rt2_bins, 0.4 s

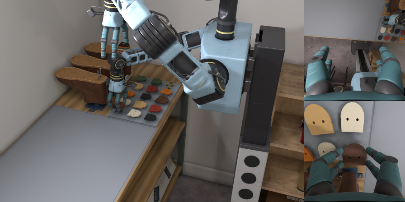R 511 -164 46, 1 0 -100, 8 100 0, 49, tips 19 -32 131, 19 33 131, -19 36 131, -19 -35 131. L 404 139 484, 0 0 -100, 0 -100 0, 112, tips 19 66 131, 19 -66 131, -19 -66 131, -19 66 131. Base. Camera -43 1357 1088, 21 -82 -54, -97 -26 2

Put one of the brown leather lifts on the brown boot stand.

0 134 121 193 128 128 128 180 128 130 127 128 126 128 128 126 128 128 130 128 128 128 128 128 128 128 0 128 128 128 128 128 128 128 128 128 128 128 128 128 128 128
